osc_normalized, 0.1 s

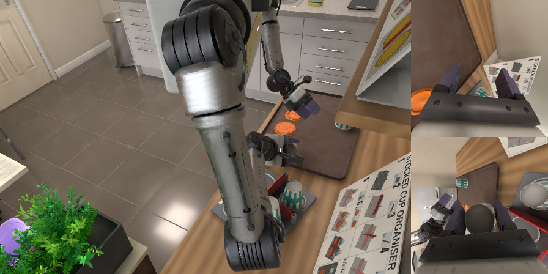R 195 52 202, 61 58 -54, 0 -68 -73, 55. L 254 303 173, 75 -29 -60, 35 -60 72, 72. Base. Camera 190 -671 896, -27 71 -65, 96 26 -11

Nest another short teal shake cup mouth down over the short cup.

[0.013, -0.025, -0.006, -0.105, -0.025, 0.019, -0.15, 0.073, 0.075, -0.022, 0.114, 0.017, 0.018, -0.54, 0.000, 0.000, 0.000]
